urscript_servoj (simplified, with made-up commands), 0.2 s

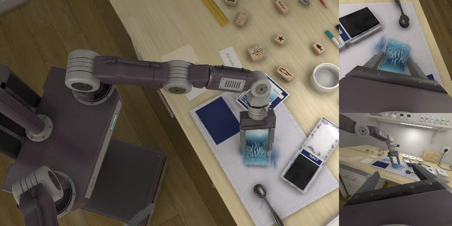R joints 43 49 126 76 82 -17, 405 -165 1073, 49 85 -16, 83 -41 38, 110. L joints 13 92 15 37 73 85, 631 169 903, 19 -54 -82, -94 -33 0, 81. Torso joints 733. Camera 548 -204 2285, -17 28 -94, 96 28 -9
right: servoj([0.7463, 0.8476, 2.1957, 1.3334, 1.4276, -0.2955])
right: rq_move(0)
left: servoj([0.2346, 1.6007, 0.2631, 0.6438, 1.2724, 1.4816])
left: rq_move(68)
set_torso([0.733])

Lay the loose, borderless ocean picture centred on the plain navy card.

right: servoj([0.7453, 0.8772, 2.1834, 1.3368, 1.4233, -0.3119])
left: servoj([0.2326, 1.5820, 0.3340, 0.6547, 1.2202, 1.4645])
left: rq_move(70)
set_torso([0.741])
